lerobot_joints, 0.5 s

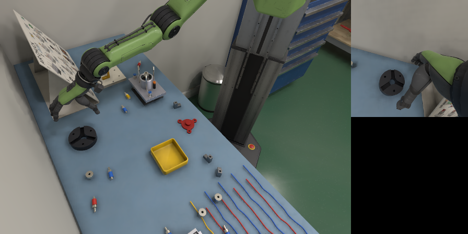R joints 43 26 43 -56 38, 650 -484 110, 4 4 -100, 65 -76 0, 96, tips 15 -22 118, 21 115 118, 4 116 120, -12 116 116. Torso joints 849. Base. Camera 1006 31 758, -60 -24 -76, -43 90 6
{"j1.pos": 42.9, "j2.pos": 26.3, "j3.pos": 42.6, "j4.pos": -56.3, "j5.pos": 37.8, "grip.pos": 100, "thumb_x.pos": 15.3, "thumb_y.pos": -22.1, "thumb_z.pos": 117.6, "index_x.pos": 21.1, "index_y.pos": 115.2, "index_z.pos": 118.5, "middle_x.pos": 4.0, "middle_y.pos": 116.1, "middle_z.pos": 119.9, "ring_x.pos": -12.4, "ring_y.pos": 115.9, "ring_z.pos": 116.4, "t1.pos": 848.9, "forward.pos": 0.0, "left.pos": 0.0, "turn_left.pos": 0.0}

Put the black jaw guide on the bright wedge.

{"j1.pos": 48.1, "j2.pos": 24.4, "j3.pos": 29.4, "j4.pos": -45.8, "j5.pos": 35.2, "grip.pos": 100, "thumb_x.pos": 15.3, "thumb_y.pos": -22.3, "thumb_z.pos": 117.5, "index_x.pos": 21.0, "index_y.pos": 115.5, "index_z.pos": 119.2, "middle_x.pos": 4.0, "middle_y.pos": 115.3, "middle_z.pos": 120.2, "ring_x.pos": -12.5, "ring_y.pos": 115.9, "ring_z.pos": 116.4, "t1.pos": 848.9, "forward.pos": 0.0, "left.pos": 0.0, "turn_left.pos": 0.0}
